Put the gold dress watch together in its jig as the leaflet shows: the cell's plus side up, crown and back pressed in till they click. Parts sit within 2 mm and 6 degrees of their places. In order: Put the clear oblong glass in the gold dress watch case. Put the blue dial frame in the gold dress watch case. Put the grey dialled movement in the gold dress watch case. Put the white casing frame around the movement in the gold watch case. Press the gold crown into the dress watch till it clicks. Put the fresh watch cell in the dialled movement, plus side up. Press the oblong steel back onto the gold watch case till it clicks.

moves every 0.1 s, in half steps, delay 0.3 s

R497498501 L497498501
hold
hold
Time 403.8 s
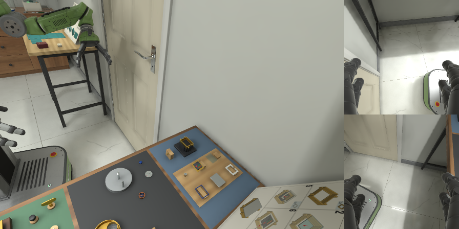C538 R394599346546574549577495436126t518426647i518574647m482574647r482426647e331563383 L415599467530576443411500454126t518574647i518426647m482426647r482574647e324568480

L498500499
R498500499
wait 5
B501500498
B505501492
B510503483
B516504475
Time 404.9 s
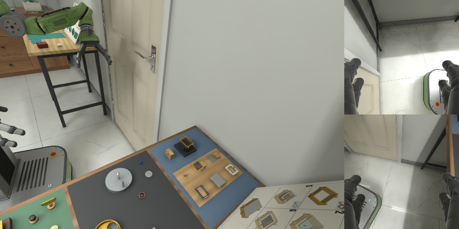C538 R394599345546574549577495436126t518426647i518574647m482574647r482426647e331563383 L415599467530576443411500454126t518574647i518426647m482426647r482574647e324568480

B521504468
B526505460
B530506453
B534507446
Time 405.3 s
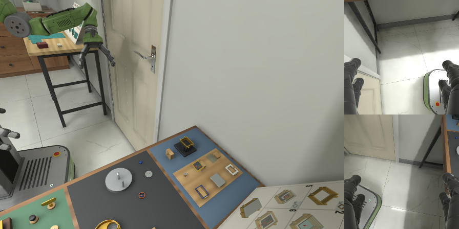C538 R393599343549574547573495432126t518426647i518574647m482574647r482426647e333563384 L421598462527576441409501459126t518574647i518426647m482426647r482574647e331568481

B537507440
B541508435
B544508431
B546508426
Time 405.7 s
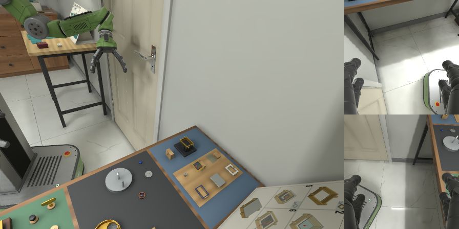C538 R393599336555574538561495421126t518426647i518574647m482574647r482426647e339563386 L439599450517576438404500473126t518574647i518426647m482426647r482574647e350568482

B548508423
B550509421
B551509419
B552509419
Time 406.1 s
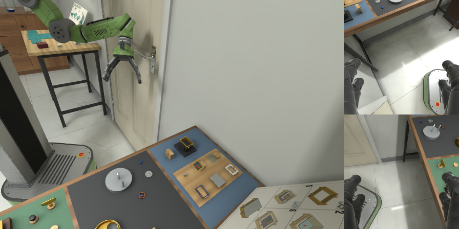C538 R391599327562574525543495410126t518426647i518574647m482574647r482426647e348563387 L460599429503576435400500495126t518574647i518426647m482426647r482574647e380568479

B552509419
B550509420
B549508421
B548508424
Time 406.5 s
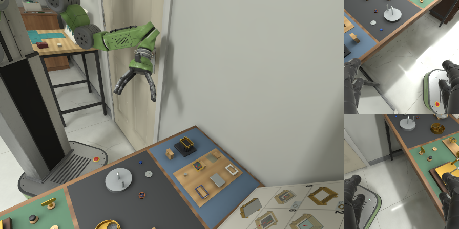C538 R386599318567574509519495402126t518426647i518574647m482574647r482426647e359563386 L478599399487576437402500520126t518574647i518426647m482426647r482574647e412568468

B545508428
B543508432
B540508437
B536507443
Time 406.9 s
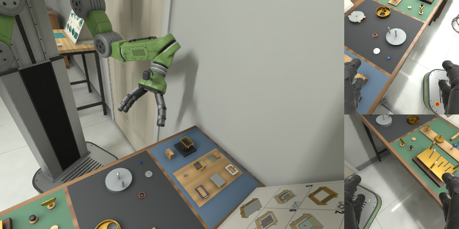C538 R378599310567574493495495400126t518426647i518574647m482574647r482426647e369563383 L488599367473576442410500543126t518574647i518426647m482426647r482574647e440568449

B531506450
B527506456
B523505463
B519504471
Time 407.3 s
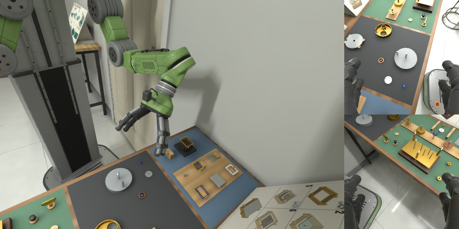C538 R372599305564574481477495403126t518426647i518574647m482574647r482426647e376563379 L490599340462576448419500559126t518574647i518426647m482426647r482574647e459568430

B514503479
B508502487
B503501494
hold
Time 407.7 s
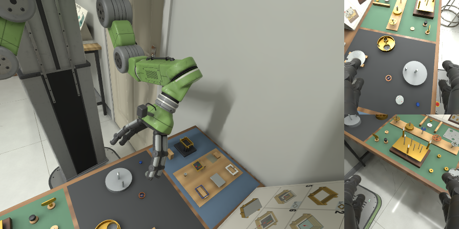C538 R367599303562574474467495406126t518426647i518574647m482574647r482426647e380563375 L488599326457576452426500567126t518574647i518426647m482426647r482574647e468568416

hold
hold
hold
hold
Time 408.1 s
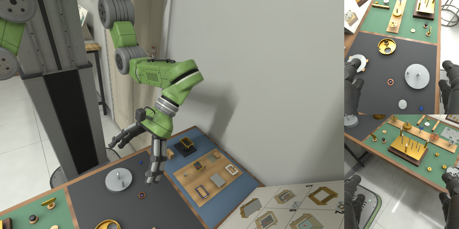C538 R367599303562574473465495406126t518426647i518574647m482574647r482426647e381563375 L488599324456576453427500568126t518574647i518426647m482426647r482574647e470568413

R487500486 L513500514500498500500t500494500i500506500m500506500r500494500
R472500475 L525500528503492499500t500489500i500511500m500511500r500489500
R473498478 L535502541508480497500t500489500i500512500m500512500r500488500
R481498488 L543502547511468494500t500491500i500511500m500511500r500489500
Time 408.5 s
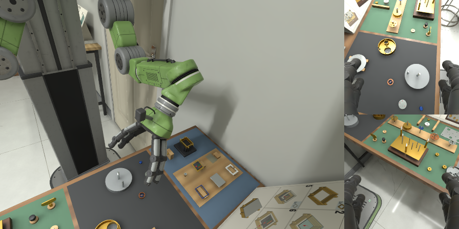C538 R366599302562574473465495406126t518426647i518574647m482574647r482426647e381563375 L488599324456576453427500568126t518574647i518426647m482426647r482574647e470568413

R491498496 L544504545511460494500t500494500i500511500m500511500r500489500
L542504539509456493500t500495500i500511500m500511500r500489500
L539504536507454494500t500495500i500511500m500511500r500489500
L535502534507454494500t500493500i500511498m500511498r500489498
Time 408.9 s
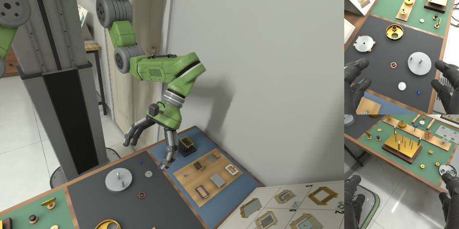C538 R361599298562574473465495406126t518426647i518574647m482574647r482426647e376563369 L497600332467580450415499553103t518560647i518441647m482441647r482559647e469569418

L534502534504454495500t500492499i500511493m500511493r500489493
L532502531500452494500t500491500i500512488m500512488r500488488
L532502533496452494500t500491498i500512486m500512486r500488486
L531500535493454495500t500491494i500511490m500511490r500489490
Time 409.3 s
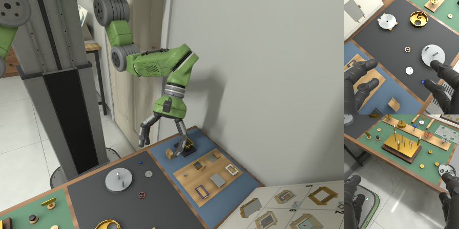C538 R361599298562574473465495406126t518426647i518574647m482574647r482426647e376563369 L506601340489584447402500521082t518553647i518455646m482455646r482545646e464571425

L533500536492454494500t500491490i500511495m500511495r500489495
L535500536490454493500t500491488
L536502539487454495500t500489490
L538502544484456496500t500491494
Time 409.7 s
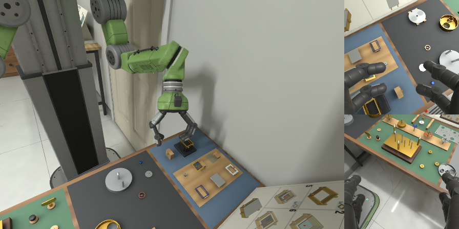C538 R361599298562574473465495406126t518426647i518574647m482574647r482426647e376563369 L514601346511583445401503485054t518540643i518470631m482470631r482529631e457572432

L544502551482460497500t500492497
L547502553483466495500t500503502i500504499m500504499r500496499
L540504545489478495500t500496498i500511496m500511496r500489496
L529504534494488498500t500498499i500501500m500501500r500499500
